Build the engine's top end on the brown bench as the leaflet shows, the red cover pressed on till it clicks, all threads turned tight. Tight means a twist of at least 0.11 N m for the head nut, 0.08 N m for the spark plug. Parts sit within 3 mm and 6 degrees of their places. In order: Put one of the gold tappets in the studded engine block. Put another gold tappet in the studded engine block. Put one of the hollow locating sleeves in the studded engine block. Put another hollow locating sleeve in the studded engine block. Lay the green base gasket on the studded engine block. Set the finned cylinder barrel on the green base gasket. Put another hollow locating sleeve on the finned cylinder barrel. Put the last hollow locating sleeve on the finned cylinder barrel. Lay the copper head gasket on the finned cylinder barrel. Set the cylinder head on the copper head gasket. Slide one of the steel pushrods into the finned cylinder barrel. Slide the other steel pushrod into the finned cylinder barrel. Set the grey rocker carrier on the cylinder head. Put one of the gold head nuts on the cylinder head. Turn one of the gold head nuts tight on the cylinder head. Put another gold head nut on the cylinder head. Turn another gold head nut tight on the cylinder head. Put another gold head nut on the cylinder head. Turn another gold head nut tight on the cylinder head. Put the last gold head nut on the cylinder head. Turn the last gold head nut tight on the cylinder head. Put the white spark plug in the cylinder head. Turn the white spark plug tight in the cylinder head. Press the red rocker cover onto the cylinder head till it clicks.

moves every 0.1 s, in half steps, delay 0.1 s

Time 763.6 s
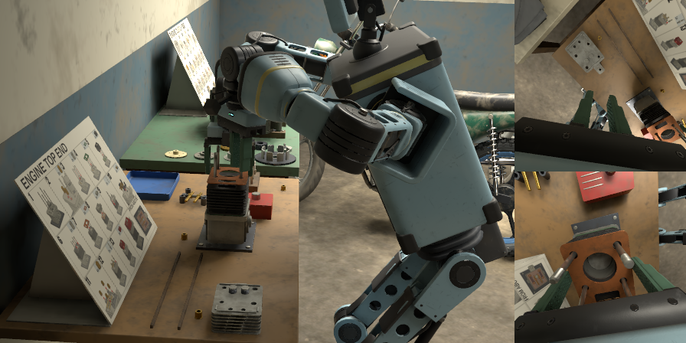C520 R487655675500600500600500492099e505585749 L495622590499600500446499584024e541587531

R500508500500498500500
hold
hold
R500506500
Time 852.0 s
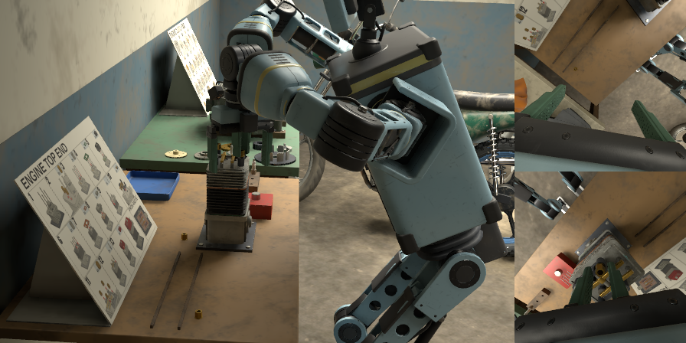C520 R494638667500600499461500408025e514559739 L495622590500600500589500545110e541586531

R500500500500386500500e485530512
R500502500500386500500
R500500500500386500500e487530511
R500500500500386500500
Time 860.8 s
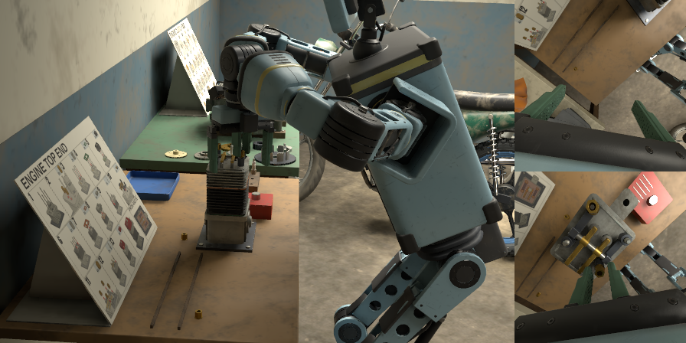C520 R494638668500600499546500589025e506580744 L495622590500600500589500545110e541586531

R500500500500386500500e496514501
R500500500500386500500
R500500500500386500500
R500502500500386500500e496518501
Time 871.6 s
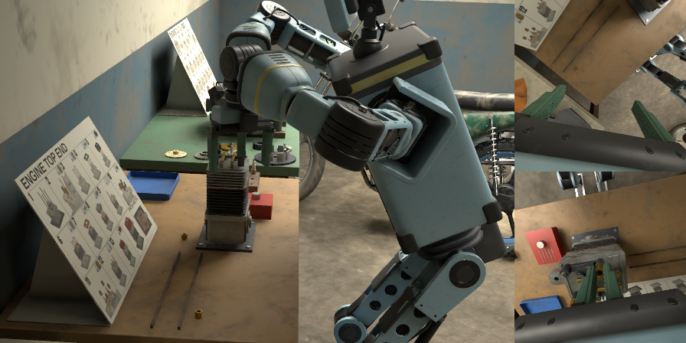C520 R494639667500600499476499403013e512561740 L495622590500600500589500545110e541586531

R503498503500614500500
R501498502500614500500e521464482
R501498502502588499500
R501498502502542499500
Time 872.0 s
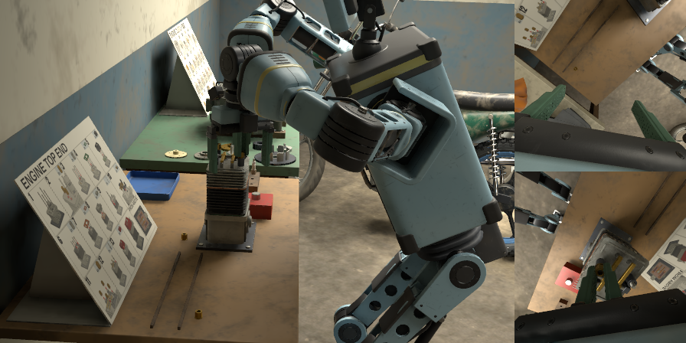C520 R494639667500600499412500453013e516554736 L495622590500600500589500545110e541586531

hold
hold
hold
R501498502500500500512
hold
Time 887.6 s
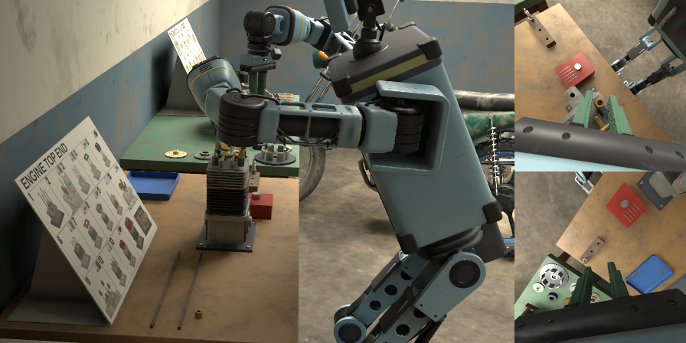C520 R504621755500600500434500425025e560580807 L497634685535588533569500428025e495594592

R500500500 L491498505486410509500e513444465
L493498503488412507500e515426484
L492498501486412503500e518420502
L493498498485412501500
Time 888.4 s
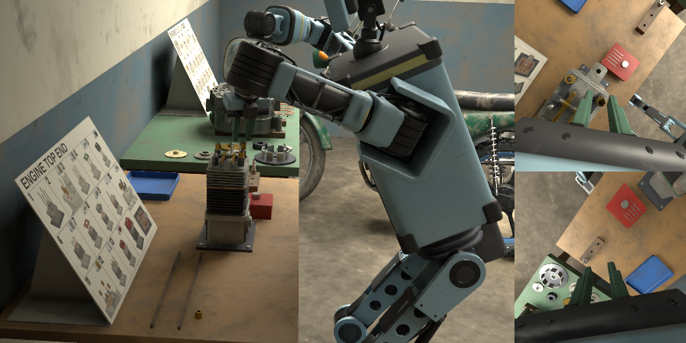C520 R504621755500600500435500424025e560580807 L495634685489596525590499543025e501568595

L499500496492438495500e512468532
L500500496490422491500
L503498497489412487500
L503500497490408485500e514474542
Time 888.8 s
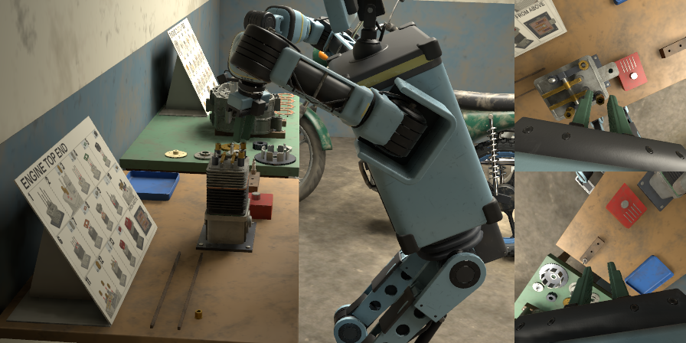C520 R504621755500600500435500424025e560580807 L495634684486598510554499584025e504562603

L503502497494408485500
L505502496496408484500
L506500498500410483500
L506504500503416484500
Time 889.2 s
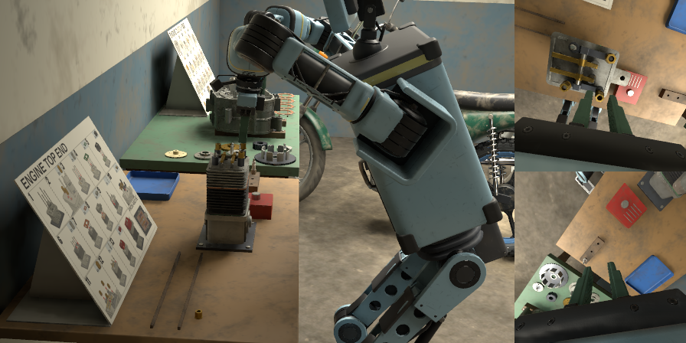C520 R504621755500600500435500424025e560580807 L496634683495600500486499599025e505559609

L504514500503440490500
L503524501502468495500
L501520502
L500508500500498500475
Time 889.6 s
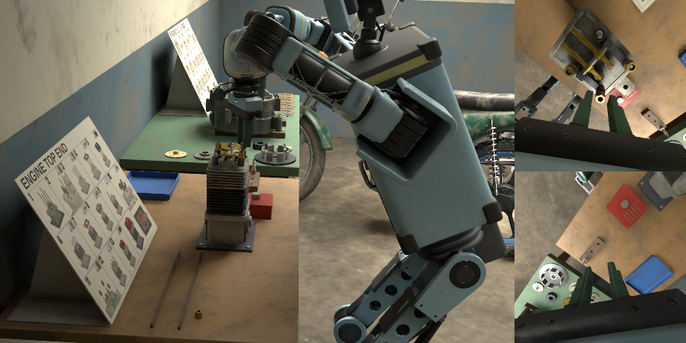C520 R504621755500600500435500424025e560580807 L497638683501600501457499590025e505560610

hold
hold
hold
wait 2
L500500500500548500500e495508498
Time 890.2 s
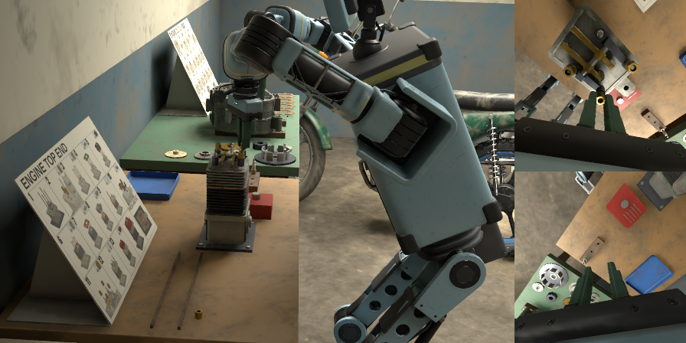C520 R504621755500600500435500424025e560580807 L497638683501600501457500590013e505560610

L500500500500596500500
L500500500500610500500
L500500500500612500500
L500500500500612500500
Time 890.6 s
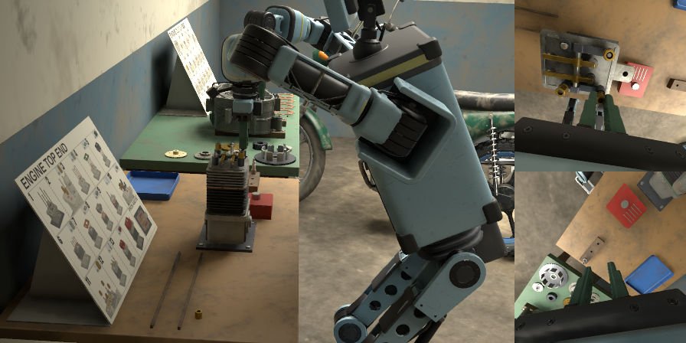C520 R504621755500600500435500424025e560580807 L497638683501600500534499594013e502566608

L500500500500612500500e489524493
L500500500502612499500
L501500502502612499500
L501502502500612500500
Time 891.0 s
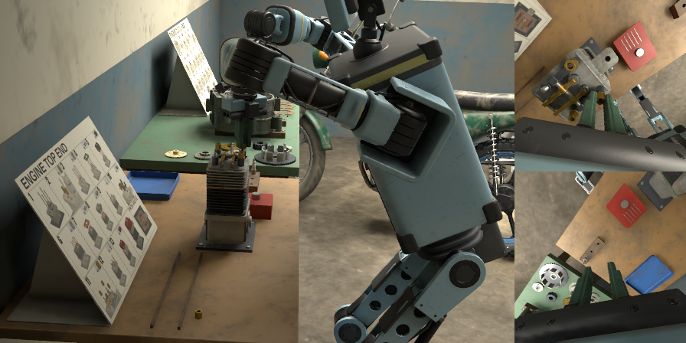C520 R504621755500600500435500424025e560580807 L496638683501600500593499536013e499572607

L501502502502612499500e493520498
L501502502502612499500
L503502501500612500500
L503502501500612500500
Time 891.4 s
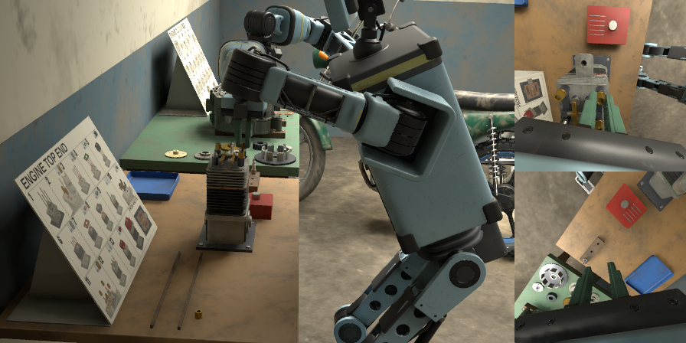C520 R504621755500600500435500424025e560580807 L496638683500600500588500453013e497577606

L503502501502612499500
L503502501499612498500e496518500
L503502501499612498500
L503502501500612500500
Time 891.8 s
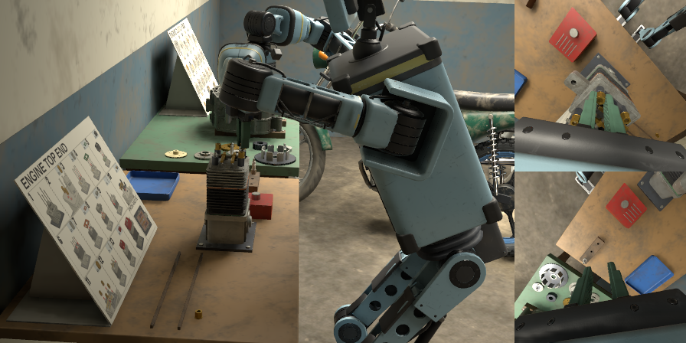C520 R504621755500600500435500424025e560580807 L496638683500600501523501403013e496581606

L504502500500612500500e496516501
L504502499499612498500
L504502499499612498500
L504502499499612498500e497514499
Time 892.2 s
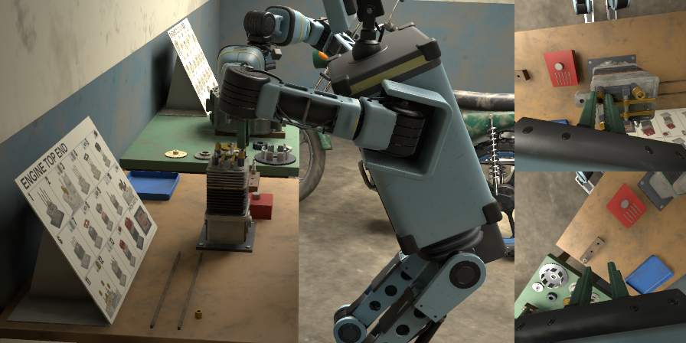C520 R504621755500600500435500424025e560580807 L496638683500600501441501419013e495586606

L504502499499604498500
L504502499500564500500
L504502499500522500500
hold
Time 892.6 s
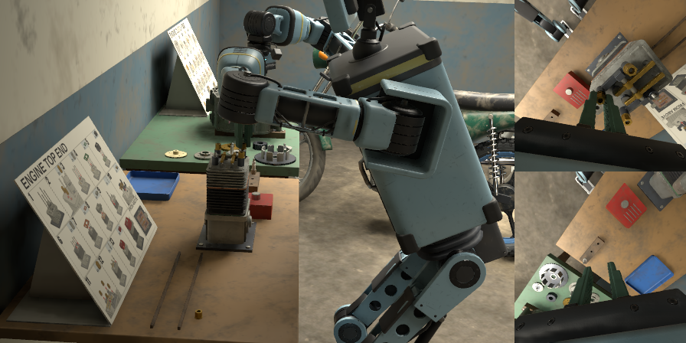C520 R504621755500600500435500424025e560580807 L496638683500600501410501457013e495587606

hold
L501502497
L499502498499500498512
hold
hold
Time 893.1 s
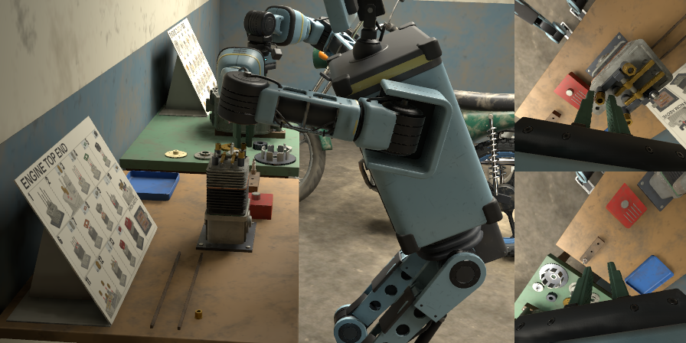C520 R504621755500600500435500424025e560580807 L496638683501600501409501458025e495587606

hold
L501500502500492500500
L501500502500450500500
L500500500498408501500
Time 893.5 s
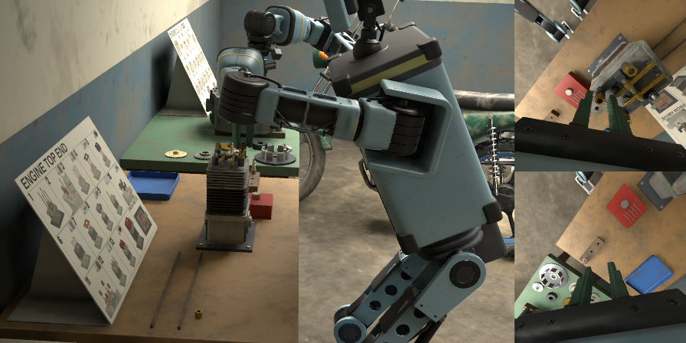C520 R504621755500600500435500424025e560580807 L496639683501600501418501443025e495587606

L499500498498390501500e504480499
L500500500500386500500
L502500499500386500500
L502500499500386500500
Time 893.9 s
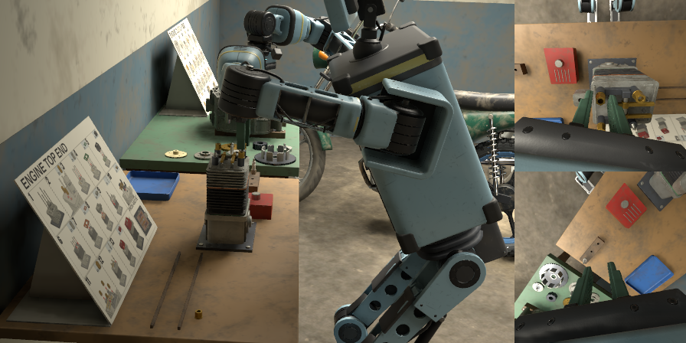C520 R504621755500600500435500424025e560580807 L496639683501600500489501401025e496583606

L500500500500386500500e502480499
L500498500500386500500
L500498500500386500500
L500500500500386500500e506480498
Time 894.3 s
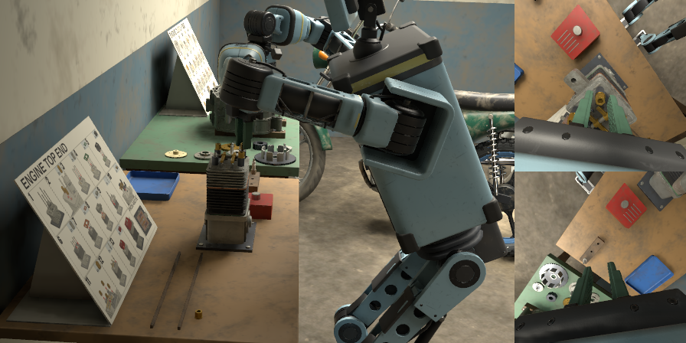C520 R504621755500600500435500424025e560579807 L496638683501600501569500428025e497579606

L500500500500386500500
L501500502500386500500
L500500500500388500500e509472501
L500500500500388500500
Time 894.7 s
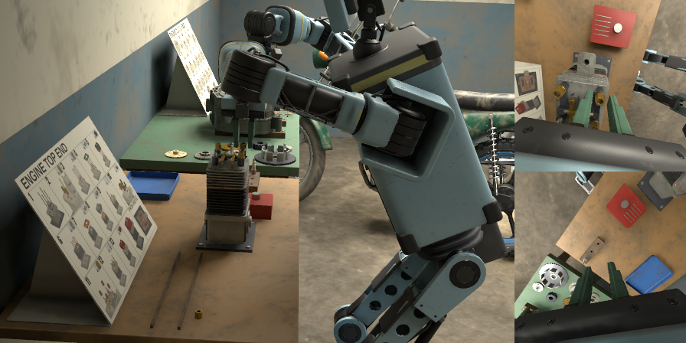C520 R504621755500600500435500424025e560580807 L496639683501600501600499506025e498574606

L500498500500386500500
L500500500500386500500
L500500500500386500500e513470506
L500500500500386500500
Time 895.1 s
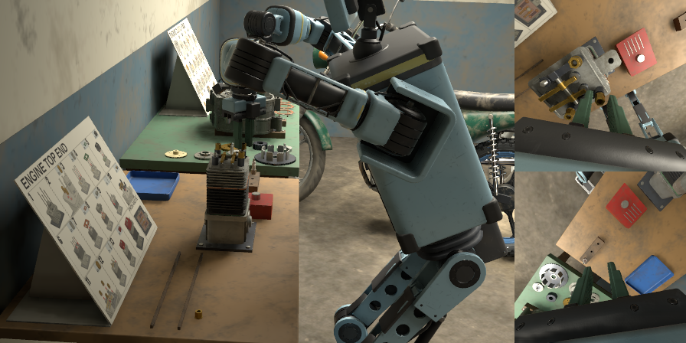C520 R504621755500600500435500424025e560580807 L496639683501600501560499580025e501568607

L500498500500386500500
L500498500500386500500
L500500500500386500500
L500500500500386500500e519464512
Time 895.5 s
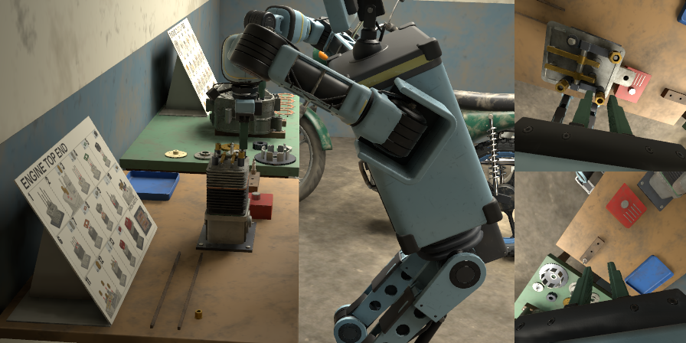C520 R504621755500600500435500424025e560580807 L496638683500600501476499597025e504562609

L500500500499386498500
L500500500499394498500
L500500500500436500500
L500498500500478500500
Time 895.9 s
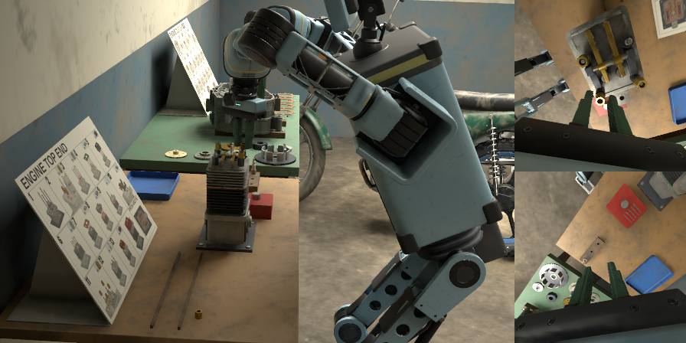C520 R504621755500600500435500424025e560580807 L496638683501600501419500558025e507556612

hold
L500500500
L500500500500502500475
hold
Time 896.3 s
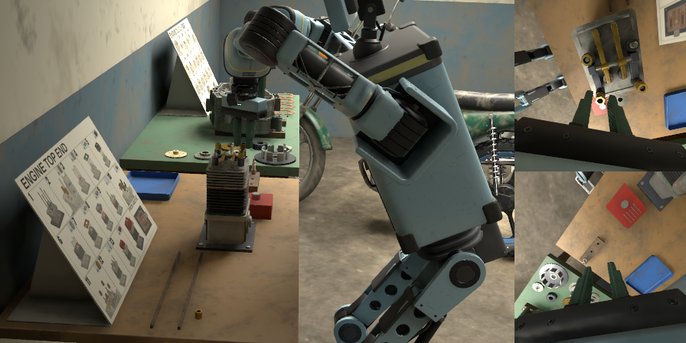C520 R504621755500600500435500424025e560580807 L496638683501600500418501557020e507556612

hold
hold
L500500500500508500500
L500500500501548502500
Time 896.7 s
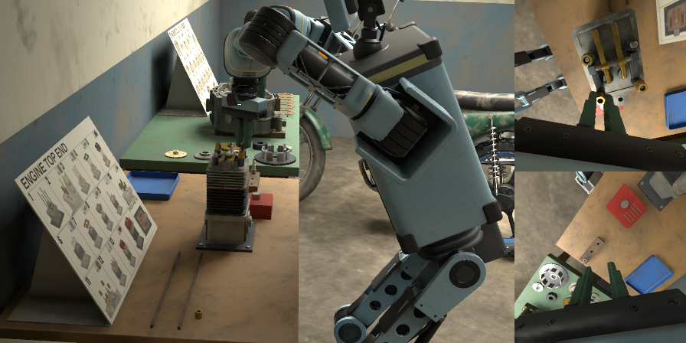C520 R504621755500600500435500424025e560580807 L496638683501600500419501559013e507556611

L500500500501590502500
L500500500500608500500
L500500500500612500500e483530489
L500500500500614500500
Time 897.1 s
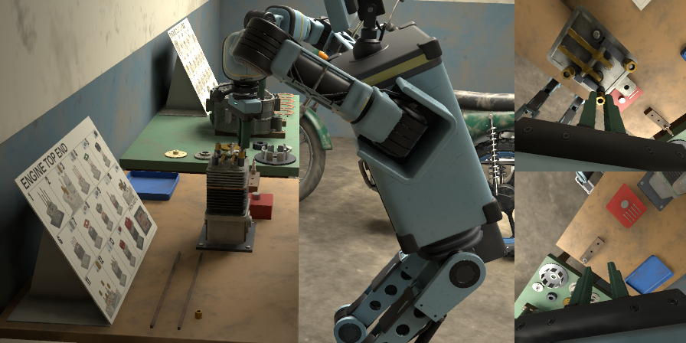C520 R504621755500600500435500424025e560580807 L496638683501600500483500598013e503563609

L500500500500614500500
L500500500500612500500
L500500500500612500500e490524495
L501500502500612500500
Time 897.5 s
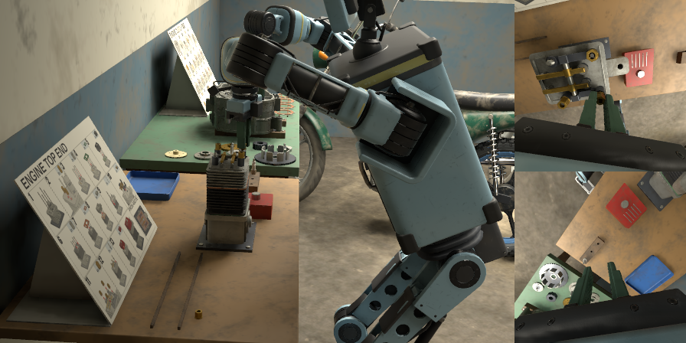C520 R504621755500600500435500424025e560580807 L496638683500600500564499577013e500569607

L501500502500612500500
L501500502502614499500e490526495
L501500502502614499500
L501500502500612500500
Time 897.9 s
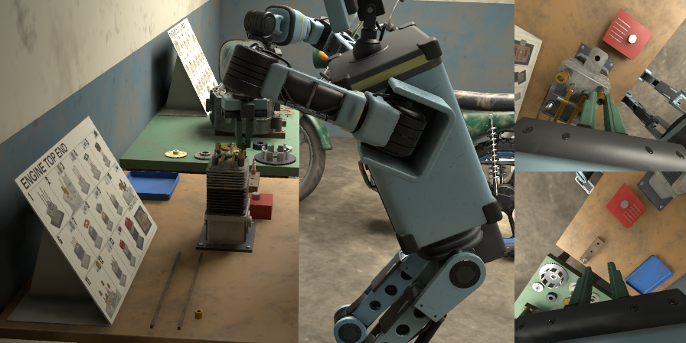C520 R504621755500600500435500424025e560579807 L496638683500600501600500501013e498575606

L501500502500612500500e494520500
L501500502502614499500
L501500502500614500500
L501500502500612500500
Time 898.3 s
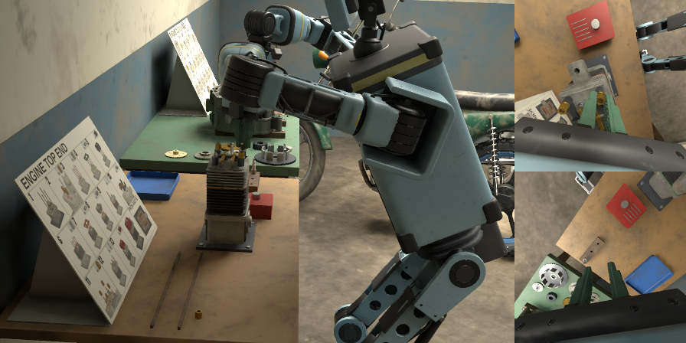C520 R504621755500600500435500424025e560579807 L496638683500600501566500425013e497580606

L501500502499614498500e496516500
L501500502499614498500
L501500502500612500500
L501500502502612499500e497512499
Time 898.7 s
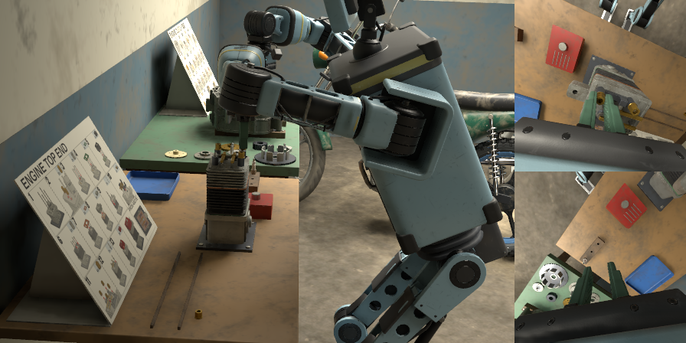C520 R504621755500600500435500424025e560580807 L496638683500600500486500401013e496584606

L500500500502614499500
L500500500500614500500
L500500500500604500500
L500500500500564500500
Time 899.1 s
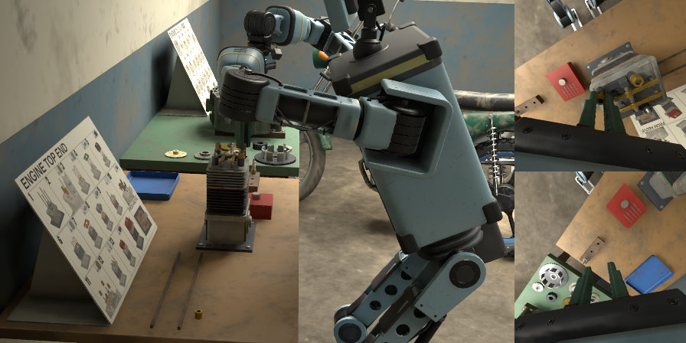C520 R504621755500600500435500424025e560580807 L496638683501600501417501445013e495587606

L500500500500522500500
L500500500500504500500
hold
L500500500500500500512
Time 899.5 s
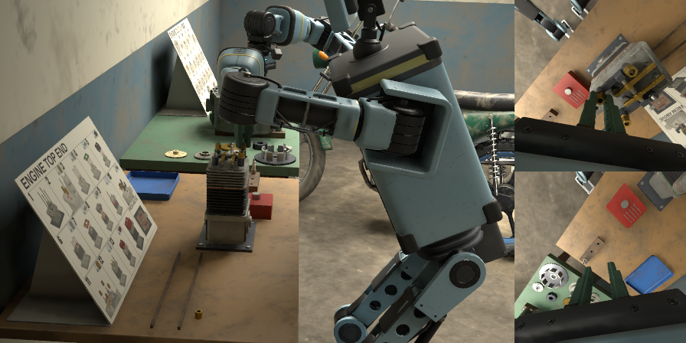C520 R504621755500600500435500424025e560580807 L496638683500600501411501453013e495587606

hold
hold
hold
L500500500500492500500
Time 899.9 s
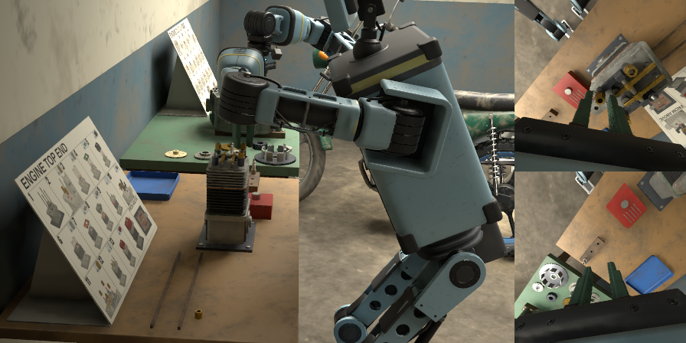C520 R504621755500600500435500424025e560580807 L496638683500600501412501453025e495587606

L500500500500452500500
L500500500500408500500e503484501
L500500500500390500500
L500500500500386500500
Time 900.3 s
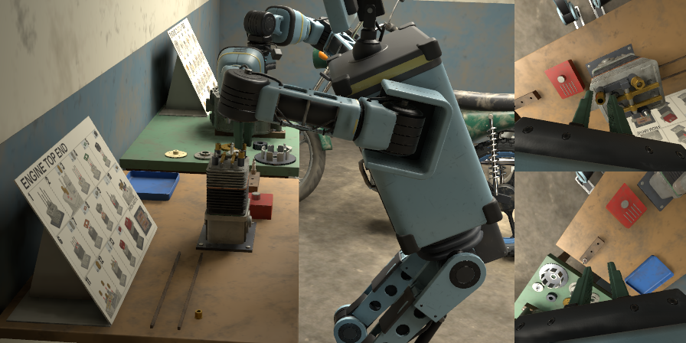C520 R504621755500600500435500424025e560580807 L496639683500600501451501413025e495585606

L500500500500386500500
L500500500499386498500e504478500
L500500500500386500500
L500500500500386500500
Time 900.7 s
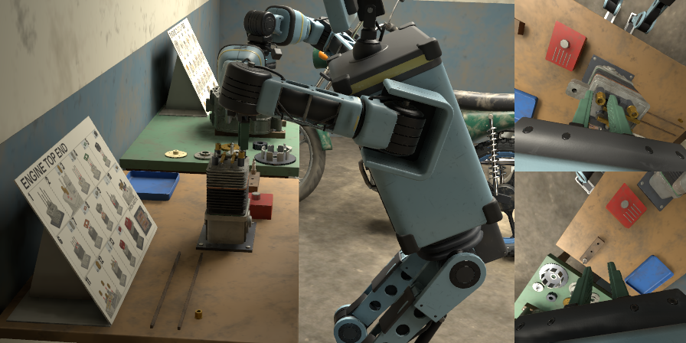C520 R504621755500600500435500424025e560580807 L496638683500600501536500407025e496581606

L502502499500386500500
L500498500500386500500
L500500500500386500500e507476502
L500500500500386500500
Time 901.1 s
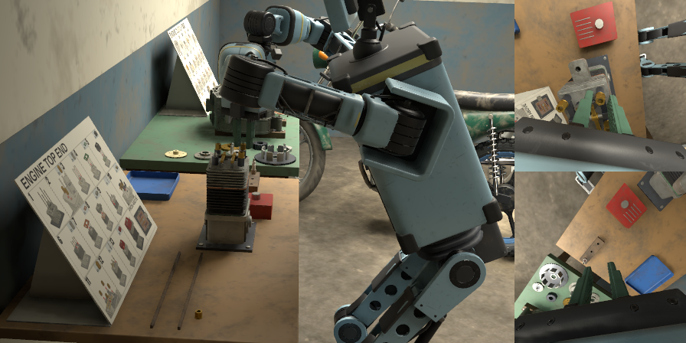C520 R504621755500600500435500424025e560580807 L496639683501600501595500468025e497577606

L500498500500386500500
L500500500500386500500
L500500500500386500500e510472505
L500500500500388500500
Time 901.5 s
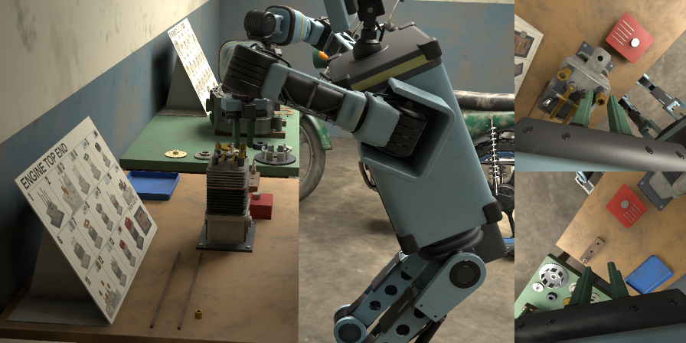C520 R504621755500600500435500424025e560580807 L496639683501600501585499552025e499572607

L500500500500388500500
L500500500500386500500
L500500500500386500500e514468510
L500500500500386500500
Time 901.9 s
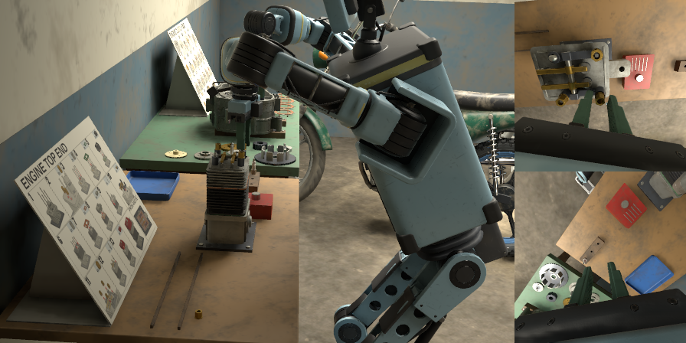C520 R504621755500600500435500424025e560580807 L496639683501600501515499599025e502566608

L500498500500386500500
L500500500500386500500
L500500500500386500500
L500500500500394500500e522466513
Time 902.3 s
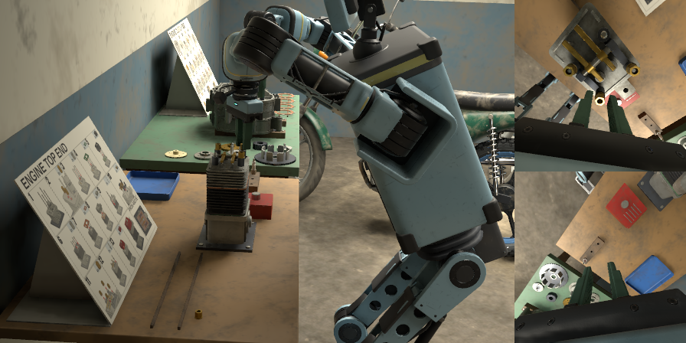C520 R504621755500600500435500424025e560580807 L496639683500600501434500575025e505559610

L500500500500436500500
L500498500500478500500
hold
L500500500
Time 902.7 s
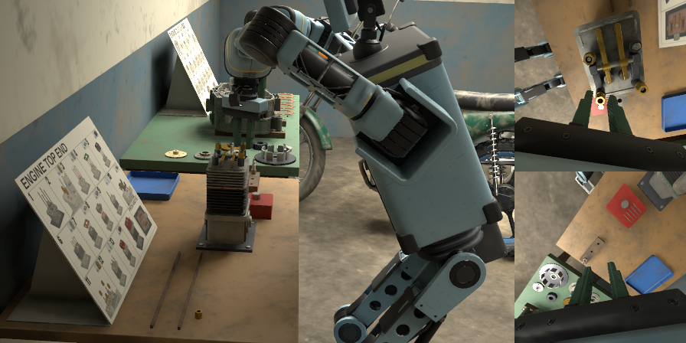C520 R504621755500600500435500424025e560580807 L496639683500600500415500553025e507556612

L500500500500502500475
hold
hold
hold
L500500500500508500500
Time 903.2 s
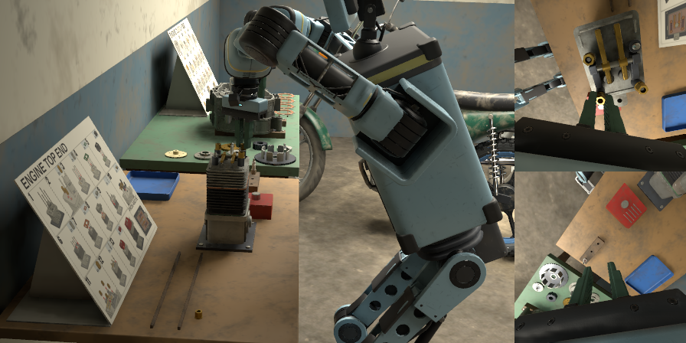C520 R504621755500600500435500424025e560580807 L496639683500600500415500553013e507556612

L500500500500548500500
L500502500500590500500
L500502500500610500500
L500502500500614500500
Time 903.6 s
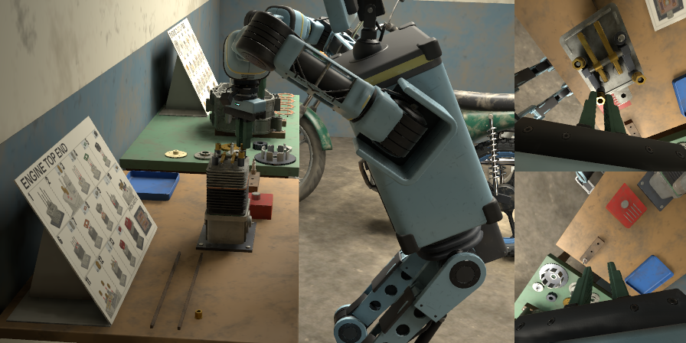C520 R504621755500600500435500424025e560580807 L496639683500600500449500586013e504561609

L500502500500614500500e484530491
L500502500500614500500
L500502500500614500500
L500502500500614500500
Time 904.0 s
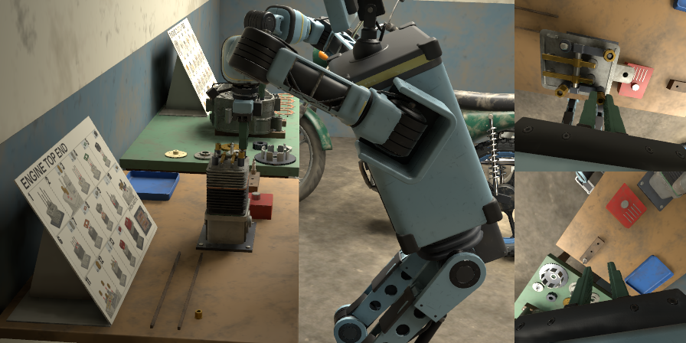C520 R504621755500600500435500424025e560580807 L496639683500600501533499594013e501568607

L500502500500614500500e490524497
L500502500500614500500
L500502500500614500500
L500502500500614500500
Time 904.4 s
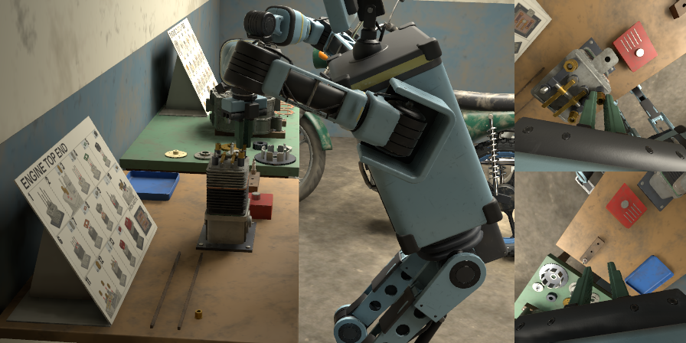C520 R504621755500600500435500424025e560580807 L496639683500600501593499535013e498574606

L500502500500614500500e493522498
L500502500500612500500
L500502500500614500500
L500502500500614500500e495518498
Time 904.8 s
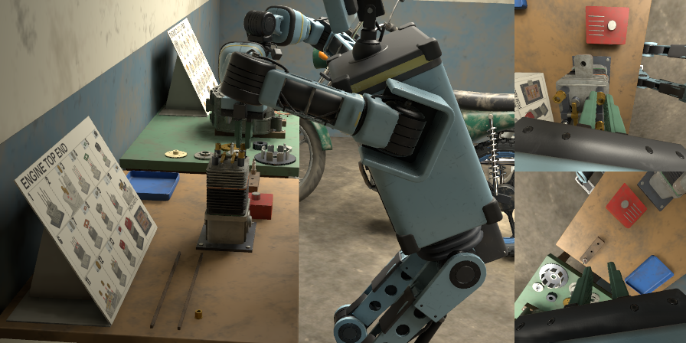C520 R504621755500600500435500424025e560580807 L496639683500600501588500452013e497579606

L500502500500614500500
L500502500500614500500
L500500500500614500500
L500500500500614500500e497512499
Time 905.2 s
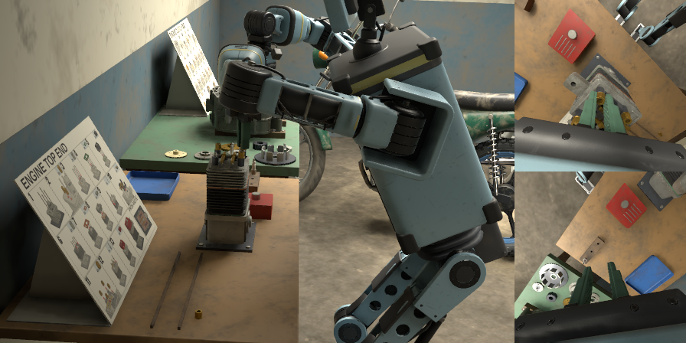C520 R504621755500600500435500424025e560580807 L496639683500600501519501402013e496584606

L500500500500614500500
L500500500500614500500
L500500500500614500500
L500500500500606500500
